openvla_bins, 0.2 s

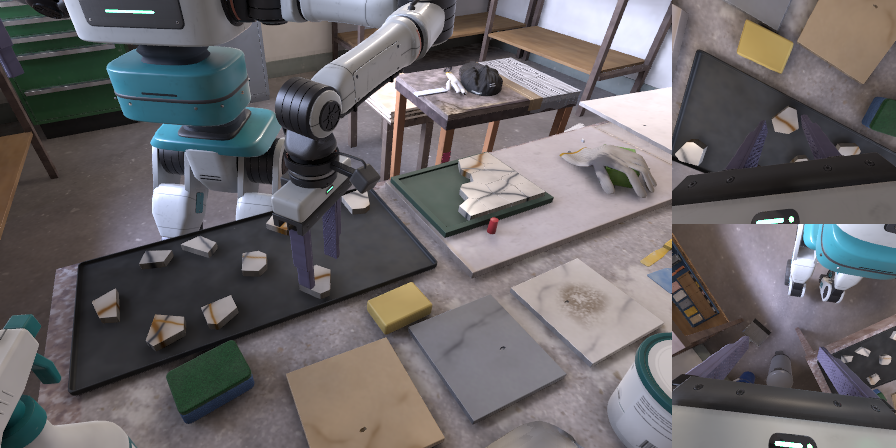R -595 -262 675, 2 77 64, 98 12 -17, 128. L -26 63 640, 2 77 64, -51 56 -65, 64. Camera 508, -2 -77 -64

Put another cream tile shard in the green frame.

128 128 128 128 128 128 255 128 129 128 126 127 127 127
